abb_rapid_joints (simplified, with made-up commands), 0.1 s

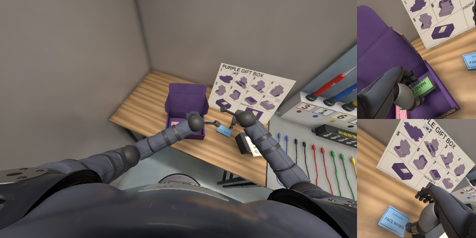R joints 10 36 -27 107 5 -79 61, 503 -294 93, 0 0 -100, 89 -47 0, 70, tips 15 5 124, 21 89 125, 4 90 125, -12 90 122, -28 92 108. L joints 25 2 -59 91 -10 -84 61, 478 -59 80, 0 0 -100, -100 -3 0, 27, tips 16 -24 125, 21 -67 125, 4 -67 125, -13 -66 122, -27 -64 109. Torso joints 827. Base. Head 5 59. Camera 118 5 723, 52 5 -86, 9 -100 0
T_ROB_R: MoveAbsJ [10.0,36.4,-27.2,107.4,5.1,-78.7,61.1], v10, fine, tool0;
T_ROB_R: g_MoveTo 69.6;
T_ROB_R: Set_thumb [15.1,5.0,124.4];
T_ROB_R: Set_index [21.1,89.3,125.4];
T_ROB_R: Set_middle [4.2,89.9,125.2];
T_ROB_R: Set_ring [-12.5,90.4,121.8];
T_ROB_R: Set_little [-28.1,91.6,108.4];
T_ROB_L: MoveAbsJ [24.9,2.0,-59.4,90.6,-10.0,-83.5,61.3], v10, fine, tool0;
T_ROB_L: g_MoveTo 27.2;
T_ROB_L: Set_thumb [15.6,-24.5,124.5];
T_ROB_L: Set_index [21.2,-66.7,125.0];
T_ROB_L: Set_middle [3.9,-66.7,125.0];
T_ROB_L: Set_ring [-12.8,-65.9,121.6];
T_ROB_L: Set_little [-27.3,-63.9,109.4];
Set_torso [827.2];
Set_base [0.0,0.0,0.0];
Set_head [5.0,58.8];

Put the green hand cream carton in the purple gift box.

T_ROB_R: MoveAbsJ [10.0,36.3,-27.2,107.6,4.9,-79.0,61.3], v20, fine, tool0;
T_ROB_R: g_MoveTo 69.8;
T_ROB_R: Set_thumb [15.2,4.5,124.4];
T_ROB_R: Set_index [21.1,89.9,125.4];
T_ROB_R: Set_middle [4.2,89.8,125.2];
T_ROB_R: Set_ring [-12.6,90.3,121.8];
T_ROB_R: Set_little [-28.0,91.6,108.6];
T_ROB_L: MoveAbsJ [23.3,2.1,-60.6,84.9,-11.9,-77.2,64.0], v300, fine, tool0;
T_ROB_L: g_MoveTo 12.2;
T_ROB_L: Set_thumb [15.1,-35.7,122.3];
T_ROB_L: Set_index [21.0,-60.1,123.4];
T_ROB_L: Set_middle [4.1,-64.2,123.9];
T_ROB_L: Set_ring [-12.6,-64.3,121.0];
T_ROB_L: Set_little [-27.6,-64.6,109.4];
